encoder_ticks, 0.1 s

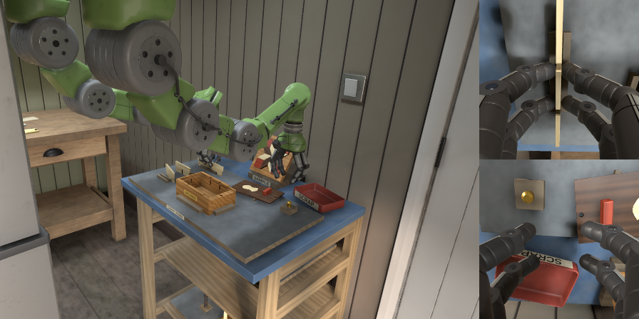R joints -6 42 12 54 126 140 41, 650 -134 919, 0 0 -100, -3 100 0, 41, tips 18 -29 147, 18 29 147, -18 29 147, -18 -29 147. L joints 4 34 27 36 140 118 132, 647 239 856, 0 0 -100, -100 6 0, 4, tips 18 9 147, 18 -11 147, -18 -11 147, -18 10 147. Torso joints 716. Base. Camera -212 -707 1347, 69 63 -35, 69 -72 5
1974,2524,2190,2668,3483,3636,2513,41,18,-29,147,18,29,147,-18,29,147,-18,-29,147,2096,2434,2350,2456,3642,3396,3553,4,18,9,147,18,-11,147,-18,-11,147,-18,10,147,716,0,0,2048

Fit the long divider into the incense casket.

1974,2524,2190,2668,3484,3635,2514,42,18,-29,146,18,29,147,-18,29,147,-18,-29,147,2096,2434,2350,2456,3642,3396,3553,0,18,8,147,18,-6,147,-18,-6,147,-18,5,147,716,0,0,2048
